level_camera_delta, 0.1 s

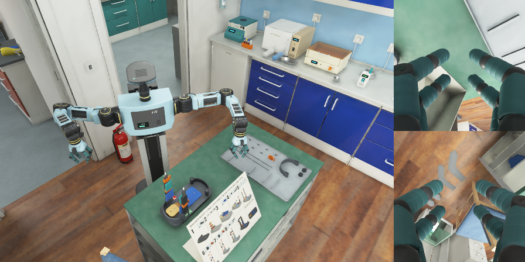R -644 1080 968, 0 100 0, 100 0 1, 37, tips 19 -27 132, 19 27 131, -19 27 131, -19 -27 131. L 245 1136 1047, 3 98 -21, 97 2 23, 22, tips 19 19 132, 19 -19 131, -19 -19 131, -19 19 131. Base. Camera 1314, 0 67 74, 100 1 0

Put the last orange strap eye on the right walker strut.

R500500500500500500501i500500500m500500500r500500500 L561523534503483500501i500500500m500500500r500500500 B500500500
